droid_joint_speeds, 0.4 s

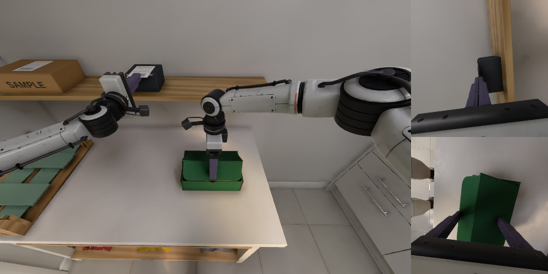R joints 96 7 -114 71 107 -72 -31, 502 -25 898, -6 0 -100, 100 0 -6, 110. L joints 66 53 -73 108 -14 -52 -2, 693 250 1155, 100 -1 1, 1 0 -100, 0. Torso joints 403. Base. Head 0 44. Camera 152 0 1376, 72 0 -69, 0 -100 0

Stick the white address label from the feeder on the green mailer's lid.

[0.15, 0.09, -0.13, 0.51, -0.39, 0.32, 0.50, 0.65, 0.00, 0.00, 0.00, 0.00, 0.00, 0.00, 0.00, 1.00, 0.000, 0.000, 0.000, 0.000, 0.00, 0.00]
